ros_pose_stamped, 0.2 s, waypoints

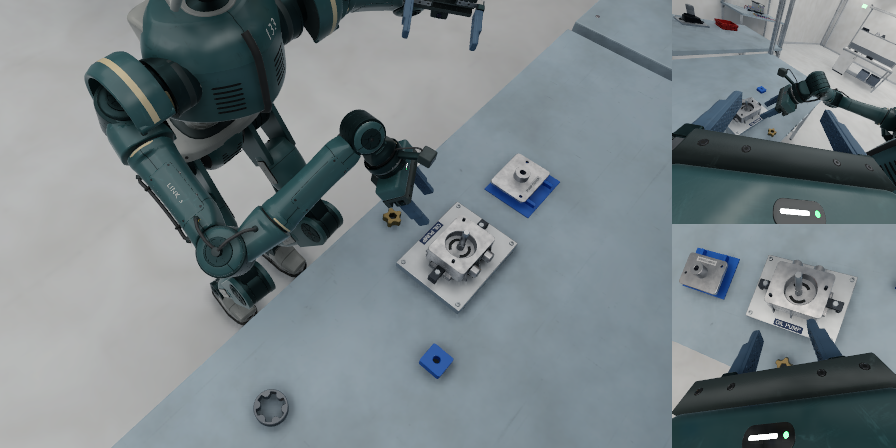R 512 61 108, 52 31 -80, 51 -86 0, 62. L 378 230 316, 54 -82 -21, -82 -56 10, 110. Base. Camera 774 -471 928, -36 40 -84, 73 68 1
right_pose: {position: {x: 0.5123, y: 0.0607, z: 0.1078}, orientation: {x: -0.914, y: -0.253, z: -0.307, w: 0.083}}
right_gripper: {position: 0.0618}
left_pose: {position: {x: 0.3780, y: 0.2304, z: 0.3157}, orientation: {x: 0.701, y: -0.334, z: 0.539, w: 0.326}}
left_gripper: {position: 0.1100}
base: {forward: 0.0000, left: 0.0000, turn_left: 0.000}

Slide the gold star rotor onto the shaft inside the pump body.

right_pose: {position: {x: 0.4655, y: 0.0539, z: 0.0895}, orientation: {x: -0.905, y: -0.298, z: -0.290, w: 0.093}}
left_pose: {position: {x: 0.3781, y: 0.2304, z: 0.3157}, orientation: {x: 0.701, y: -0.334, z: 0.539, w: 0.326}}
base: {forward: 0.0001, left: 0.0000, turn_left: 0.000}
